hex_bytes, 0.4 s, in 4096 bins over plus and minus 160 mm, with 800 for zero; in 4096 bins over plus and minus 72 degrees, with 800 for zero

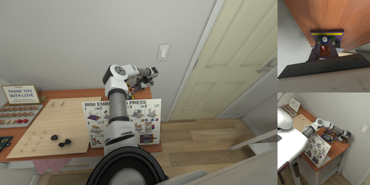R -36 573 596, -63 77 2, 29 26 -92, 30. Base. Head -15 46. Camera 654, 0 72 69, 100 0 0

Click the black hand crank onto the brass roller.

4E668A4EB7E78717EEA3F800800800800800
